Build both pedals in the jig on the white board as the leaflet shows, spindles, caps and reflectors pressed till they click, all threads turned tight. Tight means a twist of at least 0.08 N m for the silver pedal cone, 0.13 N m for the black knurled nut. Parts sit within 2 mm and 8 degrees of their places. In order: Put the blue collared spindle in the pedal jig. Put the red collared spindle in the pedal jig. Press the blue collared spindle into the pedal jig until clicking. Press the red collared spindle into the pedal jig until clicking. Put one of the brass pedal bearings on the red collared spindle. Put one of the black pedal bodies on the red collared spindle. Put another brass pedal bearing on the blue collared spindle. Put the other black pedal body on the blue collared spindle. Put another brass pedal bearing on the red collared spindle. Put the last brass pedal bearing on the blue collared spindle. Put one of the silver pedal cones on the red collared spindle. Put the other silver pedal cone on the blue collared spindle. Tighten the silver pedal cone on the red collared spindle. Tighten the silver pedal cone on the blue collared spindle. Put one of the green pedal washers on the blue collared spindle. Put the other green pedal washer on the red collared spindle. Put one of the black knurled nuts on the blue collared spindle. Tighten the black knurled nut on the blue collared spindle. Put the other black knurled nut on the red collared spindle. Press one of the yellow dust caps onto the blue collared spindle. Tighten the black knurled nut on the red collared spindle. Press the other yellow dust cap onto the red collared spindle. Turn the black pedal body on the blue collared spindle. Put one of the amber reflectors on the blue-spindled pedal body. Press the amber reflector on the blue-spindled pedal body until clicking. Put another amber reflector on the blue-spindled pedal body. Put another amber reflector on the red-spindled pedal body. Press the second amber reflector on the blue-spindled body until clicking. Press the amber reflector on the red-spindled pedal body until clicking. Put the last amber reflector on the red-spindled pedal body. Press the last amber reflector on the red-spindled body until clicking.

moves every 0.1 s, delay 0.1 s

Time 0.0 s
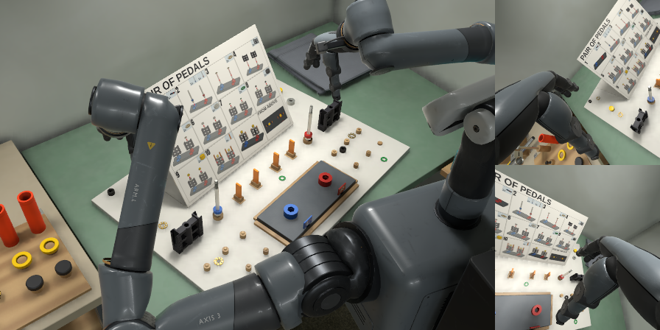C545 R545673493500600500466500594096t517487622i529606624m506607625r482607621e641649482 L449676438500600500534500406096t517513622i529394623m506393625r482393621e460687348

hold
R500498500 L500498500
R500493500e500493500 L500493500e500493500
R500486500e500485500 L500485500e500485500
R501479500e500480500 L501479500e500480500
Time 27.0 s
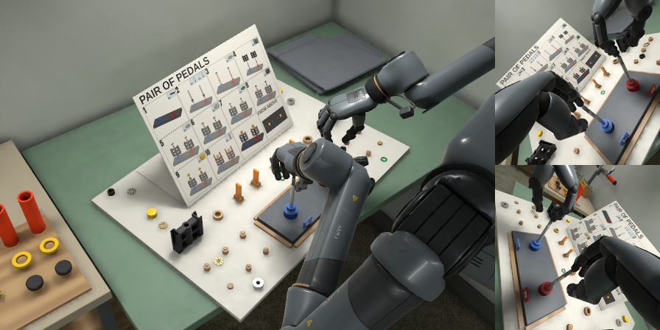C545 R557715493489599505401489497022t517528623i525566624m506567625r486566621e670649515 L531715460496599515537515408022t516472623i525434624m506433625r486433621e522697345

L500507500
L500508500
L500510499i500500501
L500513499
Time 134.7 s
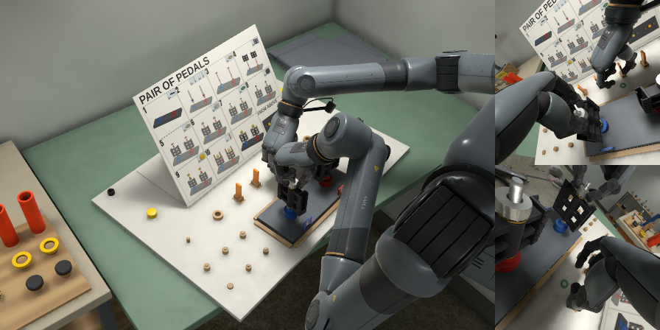C545 R525745498501600500447500415015t517524608i526568609m506544575r487540567e621681510 L530720465501600502585500448014t517470623i525438625m506441623r487460559e541711370

L500504500500521499500
L500504500499521499500t501475491m500507497r500499499
L501504501499521500500
L501503501500519499500
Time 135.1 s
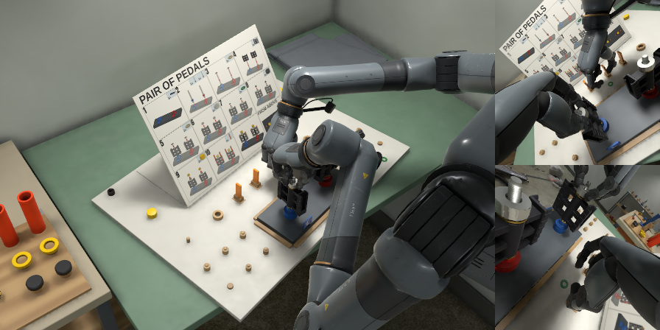C545 R525745498501600500447500415015t517524608i526568609m506544575r487540567e621681510 L530721464501600501566500425013t520470623i525438625m506442623r487458557e535709364

L501503500500514499500t498475491r500499499
L501503501500510499500
L501503501500508499500
L501503501500508499500
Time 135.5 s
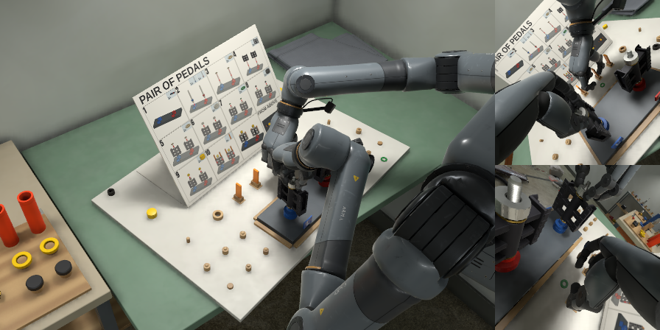C545 R525745498501600500447500415015t517524608i526568609m506544575r487540567e621681510 L530721464501600501552500414013t520470623i525438625m506442623r486457556e531707360

L501503501500508500500t497476491i499515495
L500500501500498500500
hold
hold
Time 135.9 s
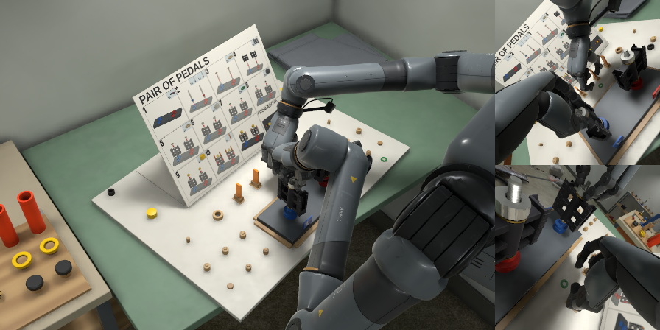C545 R525745498501600500447500415015t517524608i526568609m506544575r487540567e621681510 L530721464501600502550501413013t519470623i525438625m506442623r486457556e531706359

hold
Lt497476491
R500504500 Lt497485495i499509497m500504498
R500512500 L500500501t500497500i500502500m500501500
